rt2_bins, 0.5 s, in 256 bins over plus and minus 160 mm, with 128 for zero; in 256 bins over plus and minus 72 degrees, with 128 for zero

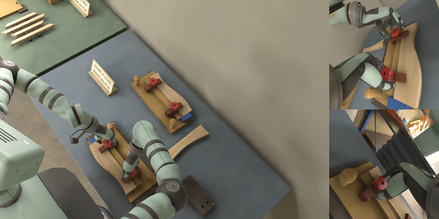R 342 -6 892, -1 1 -100, -98 -22 1, 28, tips 13 11 105, 12 68 105, 5 36 62. L 342 154 891, -2 0 -100, -70 72 1, 28, tips 13 -11 104, 13 -67 105, 6 -37 62. Base. Camera 122 -372 2066, 37 36 -86, 76 -65 5

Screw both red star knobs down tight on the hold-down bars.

0 128 128 128 129 127 168 165 128 128 128 128 128 128 128 128 128 129 128 129 128 128 206 165 128 128 128 128 128 128 128 128 128 128 128 128
